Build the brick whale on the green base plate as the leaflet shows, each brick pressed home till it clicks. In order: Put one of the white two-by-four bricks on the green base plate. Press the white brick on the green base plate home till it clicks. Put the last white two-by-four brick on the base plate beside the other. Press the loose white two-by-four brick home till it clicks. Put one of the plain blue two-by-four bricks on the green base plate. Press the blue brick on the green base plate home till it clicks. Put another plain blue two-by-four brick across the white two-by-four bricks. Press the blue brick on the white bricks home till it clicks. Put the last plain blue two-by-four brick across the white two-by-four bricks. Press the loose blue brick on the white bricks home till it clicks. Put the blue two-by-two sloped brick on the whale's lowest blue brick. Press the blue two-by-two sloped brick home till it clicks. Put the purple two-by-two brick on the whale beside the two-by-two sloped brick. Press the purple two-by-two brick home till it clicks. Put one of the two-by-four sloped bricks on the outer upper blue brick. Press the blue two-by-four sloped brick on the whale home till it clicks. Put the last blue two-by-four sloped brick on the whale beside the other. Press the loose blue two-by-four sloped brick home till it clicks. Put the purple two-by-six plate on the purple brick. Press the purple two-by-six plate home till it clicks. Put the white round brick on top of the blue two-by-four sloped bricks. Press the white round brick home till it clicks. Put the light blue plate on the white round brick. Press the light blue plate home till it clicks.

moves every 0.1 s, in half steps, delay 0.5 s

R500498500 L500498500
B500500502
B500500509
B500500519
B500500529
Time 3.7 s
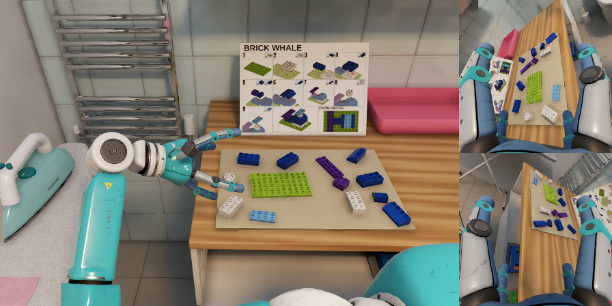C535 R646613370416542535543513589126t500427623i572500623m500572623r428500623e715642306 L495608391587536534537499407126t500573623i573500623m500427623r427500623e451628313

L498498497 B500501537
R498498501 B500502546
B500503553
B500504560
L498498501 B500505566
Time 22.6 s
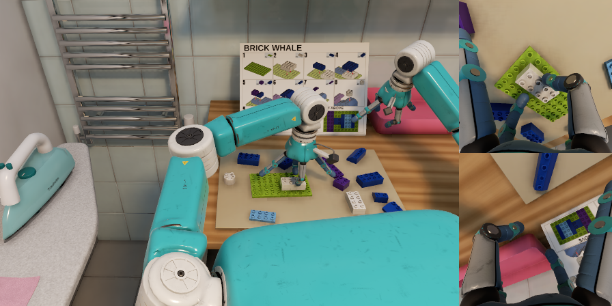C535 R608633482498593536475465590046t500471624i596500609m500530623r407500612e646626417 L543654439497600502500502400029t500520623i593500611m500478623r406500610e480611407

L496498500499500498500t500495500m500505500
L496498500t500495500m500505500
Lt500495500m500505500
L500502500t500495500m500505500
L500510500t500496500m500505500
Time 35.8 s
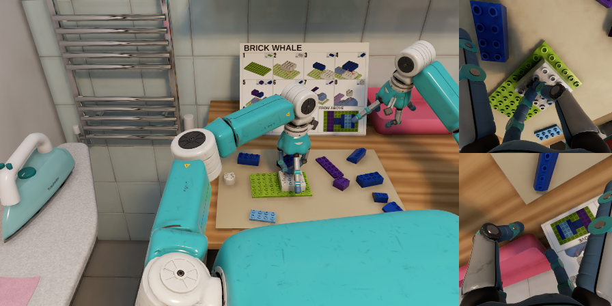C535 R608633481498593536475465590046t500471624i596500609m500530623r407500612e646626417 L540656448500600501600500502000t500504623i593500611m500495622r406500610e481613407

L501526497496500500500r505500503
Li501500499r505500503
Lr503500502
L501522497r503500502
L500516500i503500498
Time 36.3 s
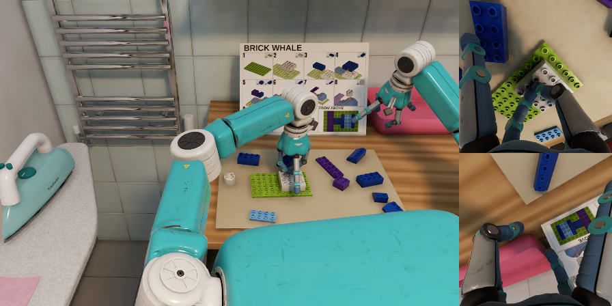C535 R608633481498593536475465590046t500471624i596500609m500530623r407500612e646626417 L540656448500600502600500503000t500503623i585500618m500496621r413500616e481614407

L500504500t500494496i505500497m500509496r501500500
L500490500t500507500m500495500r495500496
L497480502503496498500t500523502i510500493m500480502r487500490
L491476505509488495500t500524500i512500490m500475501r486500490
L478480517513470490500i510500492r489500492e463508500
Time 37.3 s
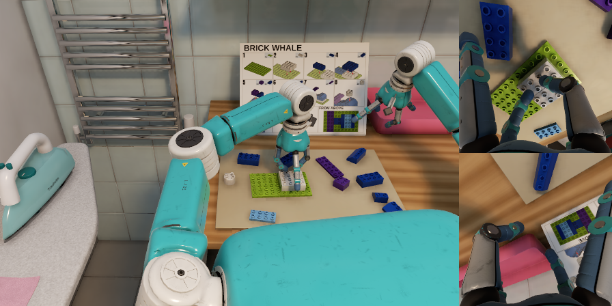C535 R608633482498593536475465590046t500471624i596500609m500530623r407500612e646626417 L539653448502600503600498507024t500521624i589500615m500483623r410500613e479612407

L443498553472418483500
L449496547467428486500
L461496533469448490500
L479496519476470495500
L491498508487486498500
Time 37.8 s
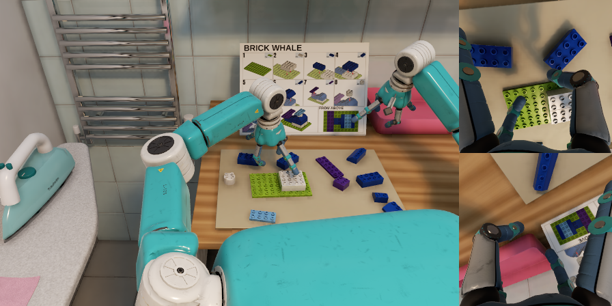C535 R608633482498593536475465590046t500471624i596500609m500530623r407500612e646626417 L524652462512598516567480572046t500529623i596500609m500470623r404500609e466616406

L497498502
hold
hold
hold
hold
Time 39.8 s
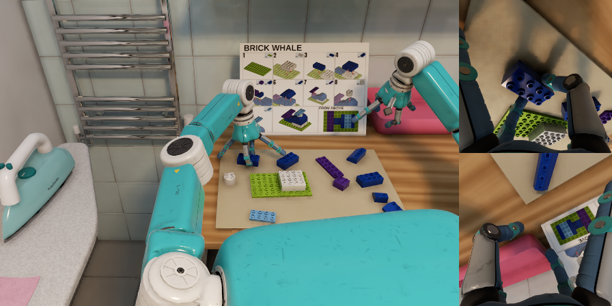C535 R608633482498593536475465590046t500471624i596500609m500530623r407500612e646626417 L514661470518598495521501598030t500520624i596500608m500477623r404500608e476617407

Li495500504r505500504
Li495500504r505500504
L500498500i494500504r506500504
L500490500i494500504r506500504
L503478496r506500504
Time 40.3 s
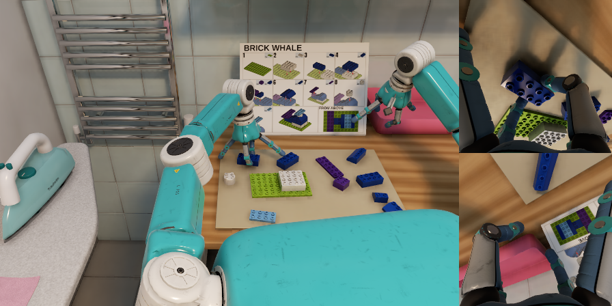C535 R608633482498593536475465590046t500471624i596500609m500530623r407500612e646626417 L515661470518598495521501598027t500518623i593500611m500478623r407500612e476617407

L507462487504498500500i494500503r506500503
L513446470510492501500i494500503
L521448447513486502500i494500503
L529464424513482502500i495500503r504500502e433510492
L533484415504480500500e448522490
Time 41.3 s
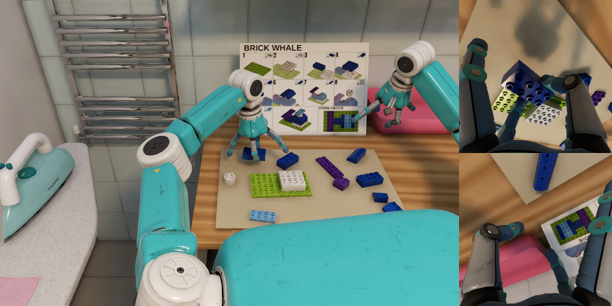C535 R608633482498593536475465590046t500471624i596500609m500530623r407500612e646626417 L519650460517598506512492599027t500518623i578500620m500478623r421500620e463616406

hold
hold
L501500502499498498500
L501504502
L501508502497498499500
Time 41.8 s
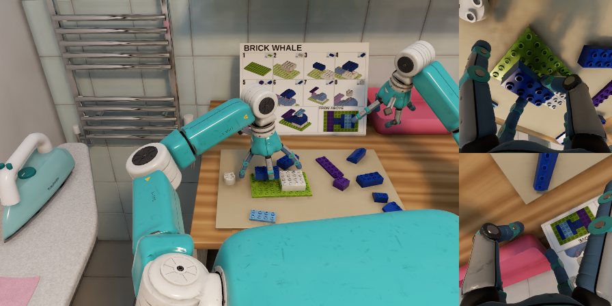C535 R608633482498593536475465590046t500471624i596500609m500530623r407500612e646626417 L525652443518598501499499600027t500518623i576500622m500478623r424500622e458621405

L504512503497498499500
L504514503499498498500
L503516501
L502516499
L503514498
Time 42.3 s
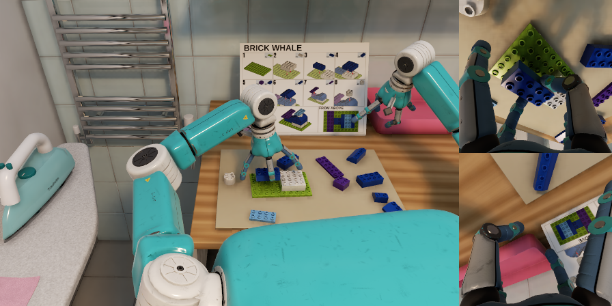C535 R608633482498593536475465590046t500471624i596500609m500530623r407500612e646626417 L526653443519598500497501600027t500518623i576500622m500478623r424500622e458621405

L502508499
L500504500
hold
hold
L500500500
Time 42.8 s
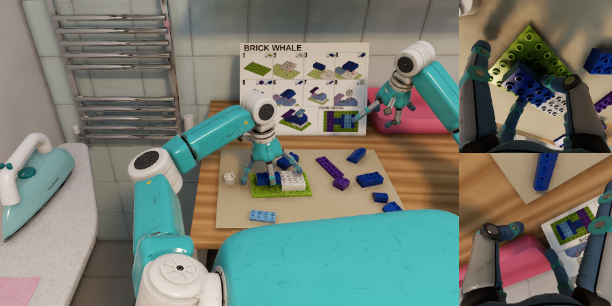C535 R608633482498593536475465590046t500471624i596500609m500530623r407500612e646626417 L526658444520598499496502600027t500518623i576500622m500478623r424500622e459624405

L500496500
L499496503
L499498503
L501500502
L500502500
hold
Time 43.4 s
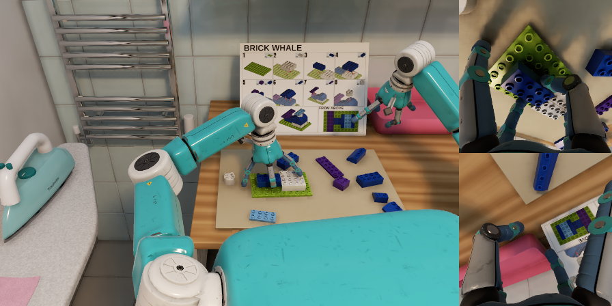C535 R608633482498593536475465590046t500471624i596500609m500530623r407500612e646626417 L527659444520598499496502600027t500518623i576500622m500478623r424500622e459625405

hold
Lt500494497i499500500m500510496r501500500
Lt500498499i499500500m500504499r501500500
Lt500501500i501500500m500499500r499500500
Lt500502500i501500500m500498500r499500500
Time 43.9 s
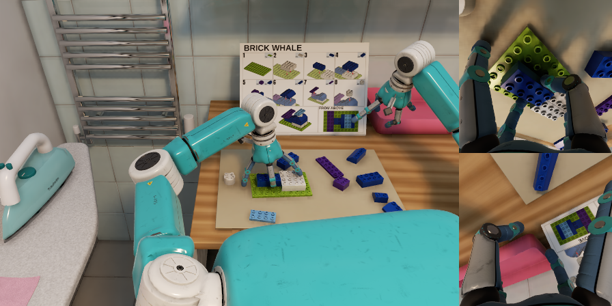C535 R608633482498593536475465590046t500471624i596500609m500530623r407500612e646626417 L527659444520598499496502600027t500518623i576500622m500478623r424500622e459625405

Lt500503500m500497500
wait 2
Lm500501500
L500496500m500502500
L500486500
L501474497t500497500i520500487m500503500r480500487
L501470497t500496500m500505500
L499472498m500499500
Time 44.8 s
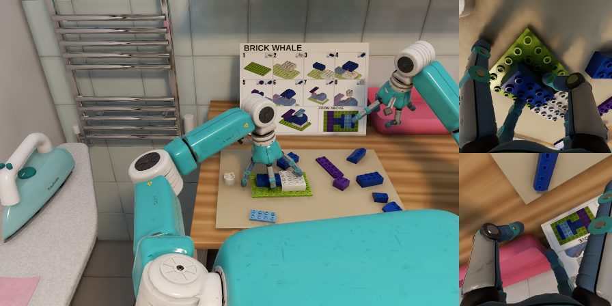C535 R608633482498593536475465590046t500471624i596500609m500530623r407500612e646626417 L526659444520598499496502600034t500522623i577500622m500474623r423500622e459625405

L497480499501500502500t500496500m500498500
L497492499501500506500t500496500
L498498497500500509500t500496500
L498498497500500512500t500496500
L496496497501500513500t500496500
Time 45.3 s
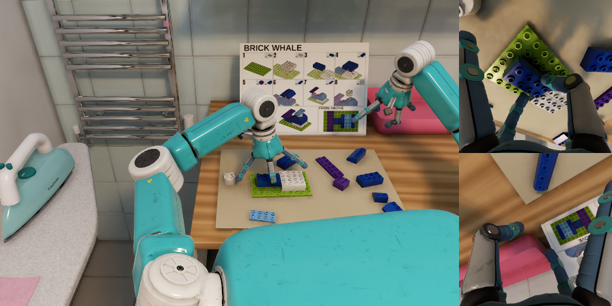C535 R608633482498593536475465590046t500471624i596500609m500530623r407500612e646626417 L526655444520598499496502600028t500519623i592500612m500478623r408500612e459623405

L496496497502500512500t500496500e508480502
L495498496501500511500t500496500
L495498496500498509500t500496500e505480502
L499498498499498507500t500496500
L500498500t500496500
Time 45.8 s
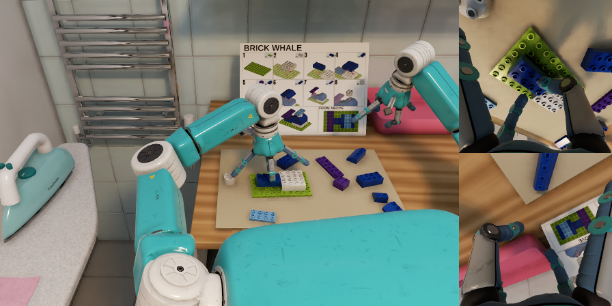C535 R608633482498593536475465590046t500471624i596500609m500530623r407500612e646626417 L526653444512599499496501600025t500513623i596500609m500475623r404500609e461620405

L499506498t500496500
L499514498t500499500m500501500
L500518500t500497498i498500501m500507498r502500501
L500522500t500495497i495500504m500513496r504500504
L500522500t500495497i495500504m500514495r505500504
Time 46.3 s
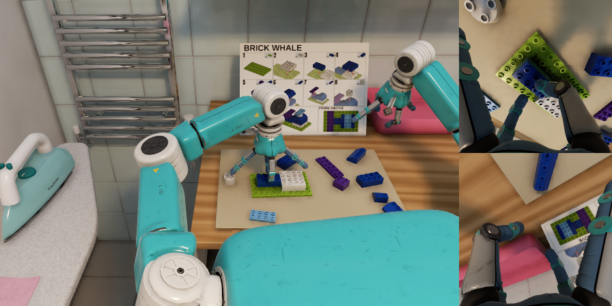C535 R608633482498593536475465590046t500471624i596500609m500530623r407500612e646626417 L525653443504600500495500600018t500507623i596500609m500475623r404500609e463615406

L500522500t500498499i495500504m500509496r505500504
L500518500i495500504m500509497r505500504
L500516500i495500504r505500504
Li494500504m500508498r506500504
L500514500i494500504r506500504
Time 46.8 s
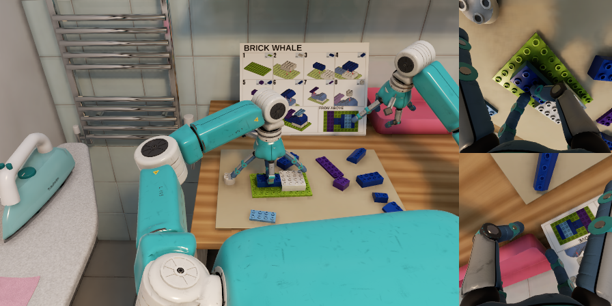C535 R608633481498593536475465590046t500471624i596500609m500530623r407500612e646626417 L525657443504600500495500600004t500498618i593500611m500481621r406500610e462617406

Li494500504r506500504
Li494500503r506500503
Li495500503
L499518503
L499522503i496500502r504500502
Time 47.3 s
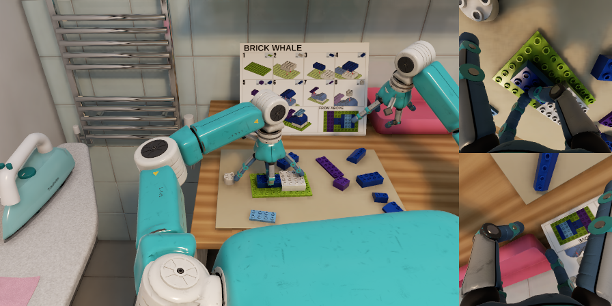C535 R608633481498593536475465590046t500471624i596500609m500530623r407500612e646626417 L525657443504600500495501600000t500496617i586500616m500483620r414500616e462617406

L498526505
L499530507
hold
L498530505
L498530505501500502500
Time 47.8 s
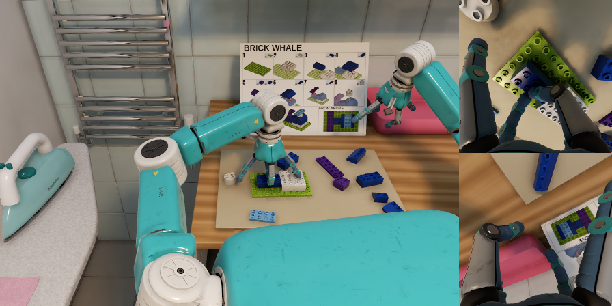C535 R608633481498593536475465590046t500471624i596500609m500530623r407500612e646626417 L525657443504600500495500600000t500496617i579500621m500483620r421500620e462617406

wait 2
L499530507
L498532508
L499534510
L497534511
hold
L499534510
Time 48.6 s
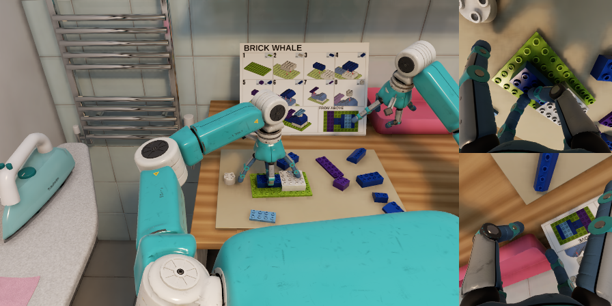C535 R608633481498593536475465590046t500471624i596500609m500530623r407500612e646626417 L525658443504600499496501600001t500496616i576500622m500481619r422500621e462618406

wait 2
L499526510
L498516508
L499500507
L499486507
L500478504i499500500r502500501
L503474496t500499501m500506498
Lt500497499m500505498
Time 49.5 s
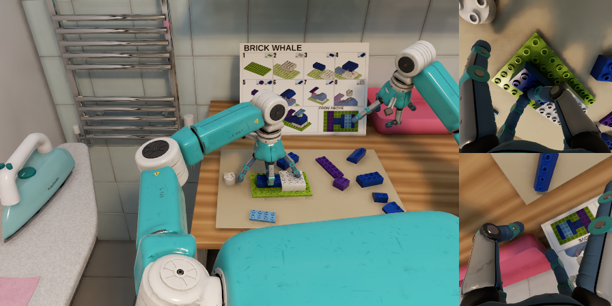C535 R608633481498593536475465590046t500471624i596500609m500530623r407500612e646626417 L525658443504600499496501600001t500495616i576500622m500480620r422500621e463617406

Lt500505505i521500487m500496504r480500487
L500498500t500505504m500498503
Lm500499503
Lm500503501r493500494
Lm500504500
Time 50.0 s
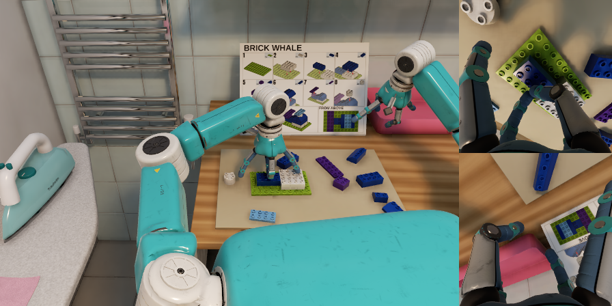C535 R608633482498593536475465590046t500471624i596500609m500530623r407500612e646626417 L525654444504600500496500600000t500498619i575500622m500487620r424500622e463615406

L500498500m500505500
L499498503m500505500
L499498507m500505500
L500498509m500505500
L499498507m500506500
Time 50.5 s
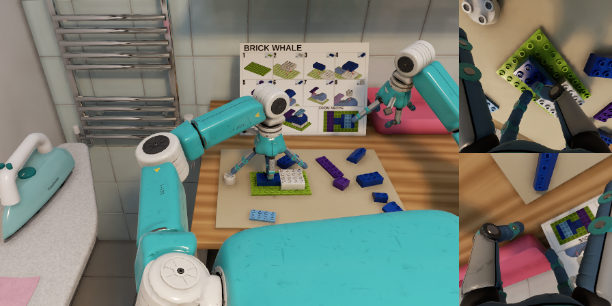C535 R608633482498593536475465590046t500471624i596500609m500530623r407500612e646626417 L525654444504600500495500600003t500502623i595500609m500486623r405500610e463615406

L498498505m500506500
Lt500496498m500507496
Li498500502r501500500
Lt500496498m500505497
Lt500496498i497500503m500506497r501500501
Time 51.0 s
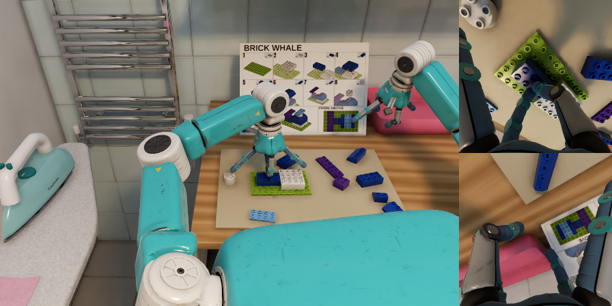C535 R608633482498593536475465590046t500471624i596500609m500530623r407500612e646626417 L525654446504600500495500600000t500503623i596500609m500492624r406500611e464615406

Li497500503
L501498497r499500499
L501500493i498500502
L501508493r501500500
L500514496r502500501
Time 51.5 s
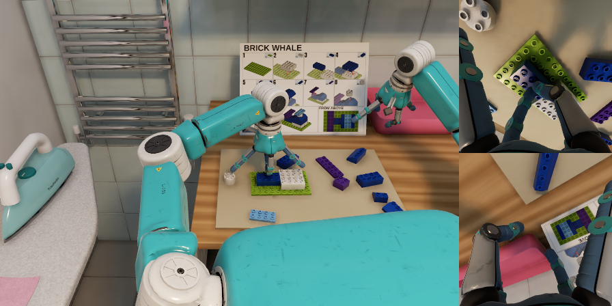C535 R608633482498593536475465590046t500471624i596500609m500530623r407500612e646626417 L524654446504600500495500600000t500503623i595500610m500493624r409500613e464615406

L501518497t500497498r504500503
L501528497t500495496m500510494
R500498500 L501532497t500493495i498500502m500515491r505500503
L500532496i496500503m500514491r506500504
Li495500504r506500504
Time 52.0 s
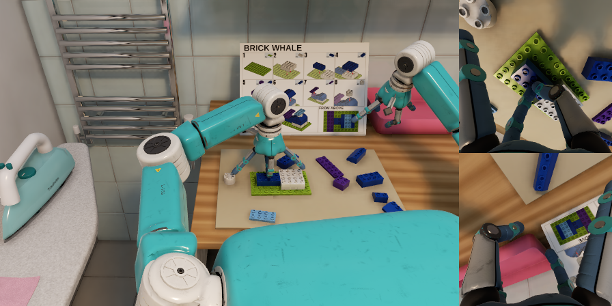C535 R608633482498593536475465590046t500471624i596500609m500530623r407500612e646626417 L525654446504600500495500600000t500503623i591500613m500493624r410500613e464615406

Lr506500503
Lt500492496i498500501m500514492r505500503
Li498500501
Lr504500502
R500490500 L500520496i497500502r502500501
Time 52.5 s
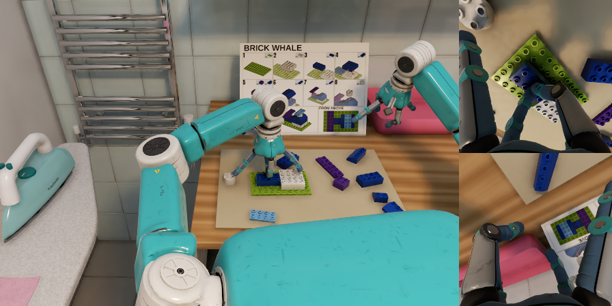C535 R608633481498593536475465590046t500471624i596500609m500530623r407500612e646626417 L525656446505600502495498600000t500502621i588500615m500494623r416500617e463616406

R500486500e504484500 L499506498t500492497i496500502
R495488491497500502500e510480497 L500476500t500500499i500500499m500507495r496500498
R490498478492500502500e515482494 L499442498t500513501i508500495m500491499r489500493e509458500
R479514450485498506500e524490489 L499414498503500501500t500524501i511500492m500479500r487500492e506434494
R468536422475498509500e532496484 L496412500505498502500t500522501i511500492m500477501r489500493e503428489
R458550404467496511500e538494478 L476424511512492500500t500518500i504500496r490500492e484438484
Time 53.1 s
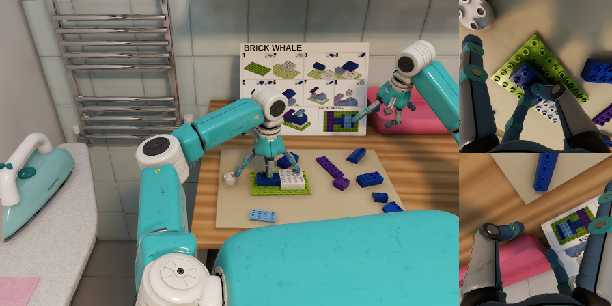C535 R608632481498593536475465590046t500471624i596500609m500530623r407500612e646626417 L525656446505600501495499600000t500501621i584500618m500494623r423500621e463616406

R453556396464496513500e540490477 L453444522520486498500t500509500i504500497r493500494e458458482
R456552401467498514500e537486477 L425468538528478496500i503500498
R464546415470498512500e529492482 L401488549531472494500
R475530443479498507500e515502489 L389498556530470492500i503500497
R485516469489498504500 L385500558526468492500i503500497
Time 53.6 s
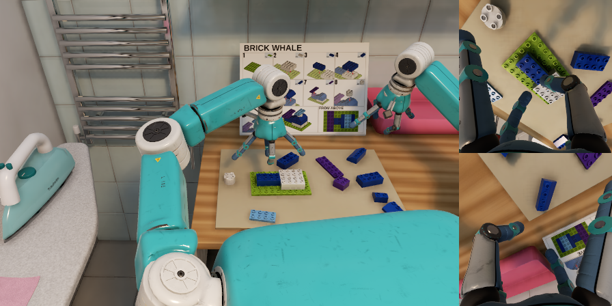C535 R602637468493597522475477594046t500470624i596500609m500530623r407500612e654622414 L524639447503600503494497600034t500523623i591500613m500476623r410500613e464601404

R495504487 L386498559517468493500i503500497
L386500559508468493500
L386498562503468494500
L386496559502468495500
L397496553503472496500
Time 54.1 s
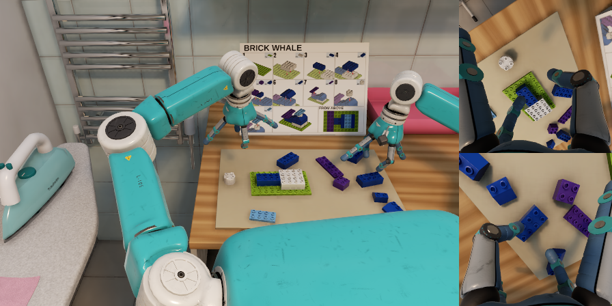C535 R593649447483599497475498597046t500470624i596500609m500530623r407500612e659620410 L503633458504596527473475593046t500530623i593500611m500470623r404500609e447599398

L414496544502476499500
L443496530501484502500
L472496516501492502500
L490498506501496502500
hold
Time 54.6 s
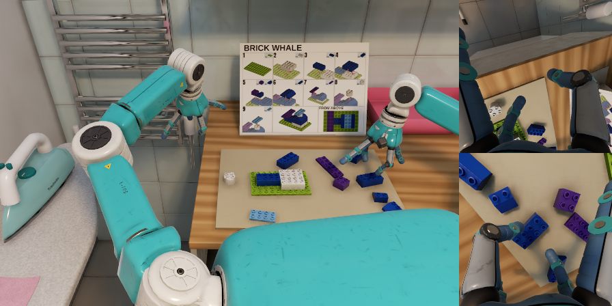C535 R593649445482598496474500597046t500470624i596500609m500530623r407500612e659621410 L468633476500594535443471577046t500530623i596500608m500470623r404500609e438601395

hold
hold
R497504499
R497512499502502499500
R498522501
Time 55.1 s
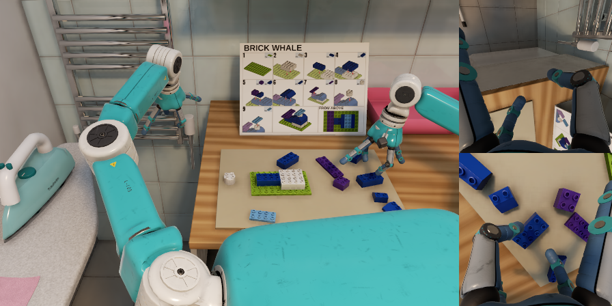C535 R593649445483598496474500597046t500470624i596500609m500530623r407500612e659621410 L458633482496594535435471570046t500530623i596500608m500470623r404500609e441601396

R500530500
R499534498
R499532498t500505500m500496500
R500524500t500506500m500495500
R500516500t500506500m500495500
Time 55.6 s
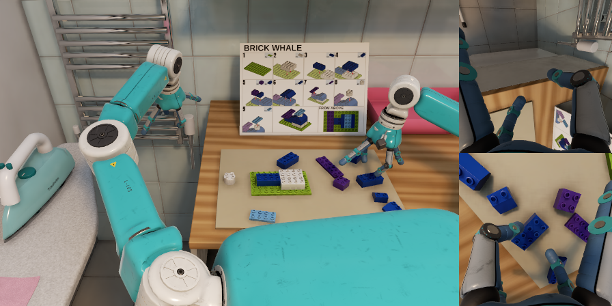C535 R592651446483598496474499597046t500470624i596500609m500530623r407500612e659621410 L458633482496593535435470570046t500530623i596500608m500470623r404500609e441601396

Rt500506500m500495500
Rt500506500m500495500
Rt500506500m500495500
R502498499t500506500m500494500
R502496499t500503498m500496498
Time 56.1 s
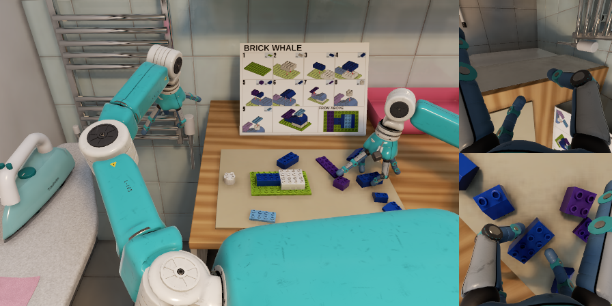C535 R592660446483598496475499597040t500474624i596500609m500527623r407500612e660626409 L458633482496593535435470570046t500530623i596500608m500470623r404500609e441601396

R500484500t500506496i499500501m500490495r498500498
R497470499502498499500t500509495i496500504m500485493r501500501
R485454497508490498500t500510495i493500506r504500503
R468446495514478497500r505500504
R441454497519456494500i494500504r505500504
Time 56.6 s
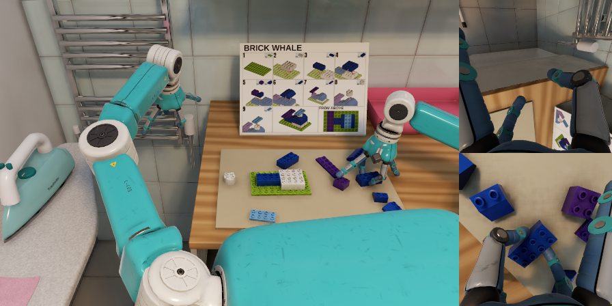C535 R592661446483598496475499597029t500481624i596500609m500523624r407500612e660626409 L458633482496593535435470570046t500530623i596500608m500470623r404500609e441601396

R416470494525436491500i495500504r505500503
R399484492522424490500r503500502e423470539
R393494494517418490500i495500503r502500501e417466535
R391498495503416489500i497500502r504500502
R392502496487416489500
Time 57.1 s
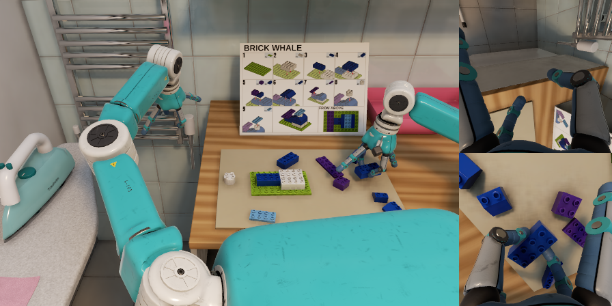C535 R589652446484599501467494594027t500481623i591500614m500521623r411500614e657622411 L458633482496593535435470570046t500530623i596500608m500470623r404500609e441601396

R402506498476424490500i498500501r504500502e382480518
R417508496473436492500r504500502e394476507
R448506497476456495500e422482500
R474506499482476496500i498500501r504500502e451486498
R491500500e483492498
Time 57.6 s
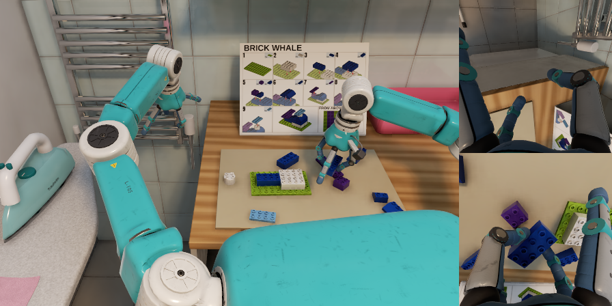C535 R562648444490599507413488548027t500481623i583500618m500521623r416500618e635616422 L458633482496593535435470570046t500530623i596500608m500470623r404500609e441602396

Re496494500
Ri498500501r502500501
hold
hold
L500498500
